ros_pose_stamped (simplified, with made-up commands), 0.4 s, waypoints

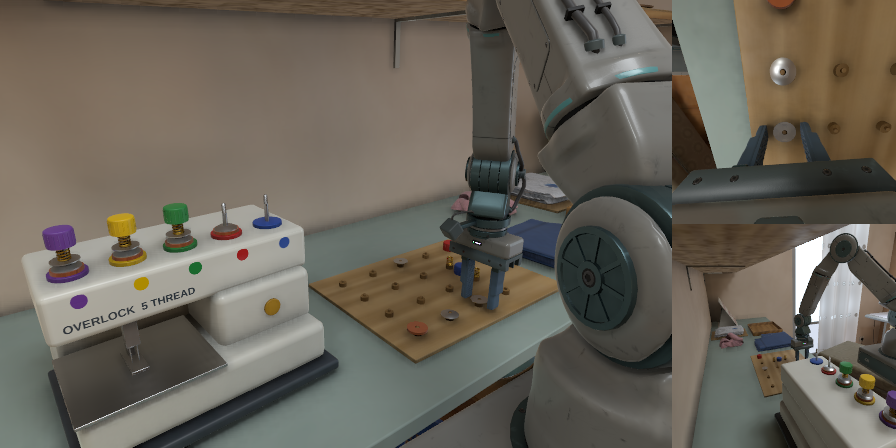R 410 -264 28, 1 0 -100, 100 8 1, 43. Base. Camera -44 329 418, 79 -51 -34, -55 -83 -2
pose: {position: {x: 0.4097, y: -0.2644, z: 0.0278}, orientation: {x: 0.677, y: 0.736, z: 0.002, w: 0.002}}
gripper: {position: 0.0428}
base: {forward: 0.0000, left: 0.0000, turn_left: 0.000}

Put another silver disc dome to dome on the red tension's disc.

pose: {position: {x: 0.4099, y: -0.2649, z: 0.0271}, orientation: {x: 0.677, y: 0.736, z: 0.002, w: 0.002}}
gripper: {position: 0.0198}
base: {forward: -0.0001, left: 0.0000, turn_left: 0.000}
